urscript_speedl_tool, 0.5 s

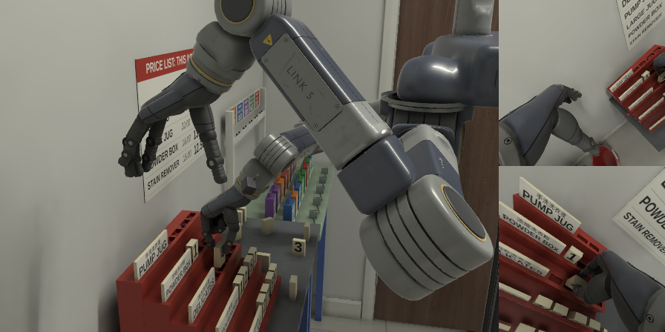R -64 468 938, -1 100 -3, -97 0 26, 3, tips 16 33 125, 16 58 126, 7 45 65, -10 42 57, -22 41 52. L -93 199 627, 0 100 0, 92 0 -39, 96, tips 15 12 123, 21 -106 124, 4 -106 125, -13 -107 122, -28 -104 102. Base. Camera 610, 0 30 96, 100 0 0

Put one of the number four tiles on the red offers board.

speedl(in_tool([-0.006, -0.001, 0.005, 0.06, 0.23, -0.01]), a=5) # right
rq_move(255) # right
set_thumb([0.000, 0.000, 0.000]) # right
set_index([0.000, 0.000, 0.000]) # right
set_middle([0.000, 0.000, 0.000]) # right
set_ring([0.000, 0.000, 0.000]) # right
set_little([0.000, 0.000, 0.000]) # right
speedl(in_tool([0.001, 0.000, 0.000, 0.00, 0.00, 0.00]), a=5) # left
rq_move(0) # left
set_thumb([0.000, 0.000, 0.000]) # left
set_index([0.000, 0.000, 0.000]) # left
set_middle([0.000, 0.000, 0.000]) # left
set_ring([0.000, 0.000, 0.000]) # left
set_little([0.000, 0.000, 0.000]) # left
set_base([0.000, 0.000, 0.000])
